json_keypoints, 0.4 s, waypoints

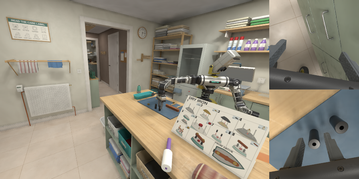R 441 -604 952, -1 0 -100, -90 -43 1, 40. L 445 195 762, 29 -30 -91, 19 -91 36, 110. Base. Camera 1513 -686 1440, -94 -16 -29, -18 98 4
{"right": {"points": [442.3, -603.8, 1072.3, 468.3, -591.1, 952.0, 413.8, -617.1, 952.6]}, "left": {"points": [410.1, 230.3, 870.7, 457.4, 135.1, 785.2, 433.0, 253.9, 738.3]}, "base": [0.0, 0.0, 0.000]}

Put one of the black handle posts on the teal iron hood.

{"right": {"points": [442.1, -603.7, 1067.3, 468.3, -591.1, 947.0, 413.8, -617.2, 947.6]}, "left": {"points": [410.1, 230.4, 870.7, 457.4, 135.2, 785.1, 433.0, 253.9, 738.2]}, "base": [0.1, -0.1, 0.000]}
